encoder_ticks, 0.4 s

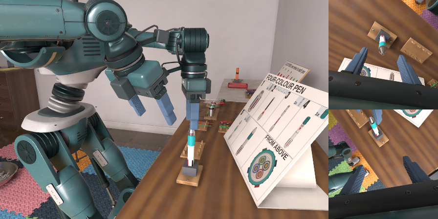R joints 95 81 -94 120 -74 64 150, 409 -267 233, 22 46 -86, 91 -42 0, 80. L joints 85 -8 -87 65 -97 92 -87, 461 -110 171, 0 2 -100, -34 94 1, 64. Torso joints 387. Base. Camera 569 -702 377, -29 91 -28, 95 30 -1
3130,2973,984,3409,1205,2776,3756,80,3011,1960,1059,2791,948,3096,1052,64,387,0,0,2048

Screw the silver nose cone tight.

3130,2972,984,3409,1205,2776,3756,80,3048,2066,1097,3017,993,3152,1172,70,387,0,0,2048
